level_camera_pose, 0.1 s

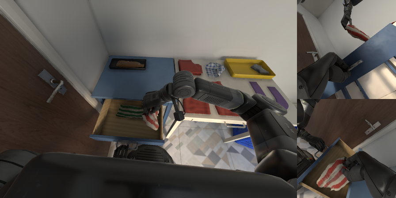R 10 445 218, 0 100 5, -100 0 4, 0, tips 21 44 122, 24 59 127, 3 55 125, -13 49 122, -27 51 110. L -138 685 85, 6 45 89, -6 89 -45, 0, tips 15 -41 124, 20 -50 126, 5 -45 123, -13 -49 122, -28 -53 109. Base. Head 5 55. Camera 1375, 0 84 55, 100 0 0
R503611304500600505400500504000t500500500i500500500m500500500r500500500l500500500 L465671271506545589494589455000t500500500i500500500m500500500r500500500l500500500 B500500500 E500500

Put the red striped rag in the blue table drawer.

R502615303t498527485i496477490m501490495r500501500 L466671271507545589495589455000t505469485i498521490m500506496r500501500l502505498
